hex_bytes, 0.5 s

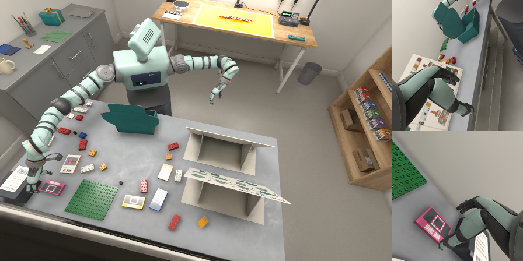R -648 857 270, -13 99 3, -25 0 -97, 76, tips 13 -5 104, 18 84 105, 4 83 105. L 179 787 790, 9 99 -10, 74 0 67, 60, tips 13 -3 105, 17 -76 105, 4 -76 105. Base. Camera 1741, 6 82 57, 100 -7 0

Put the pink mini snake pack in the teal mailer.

87F807AAF7F48167800F380080080080080080080080080080080080080080080041F800800800800800800800800800800800800
